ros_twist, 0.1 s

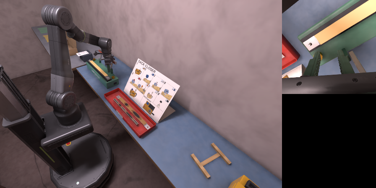R 448 242 146, -1 0 -100, 33 95 0, 37. Base. Camera 142 -732 787, 41 61 -68, 85 -52 4

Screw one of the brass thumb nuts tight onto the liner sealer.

twist: {linear: {x: 0.041, y: -0.114, z: -0.016}, angular: {x: 0.00, y: -0.03, z: 0.88}}
gripper: {position: 0.037}
cmd_vel: {linear: {x: 0.000, y: 0.000}, angular: {z: 0.00}}
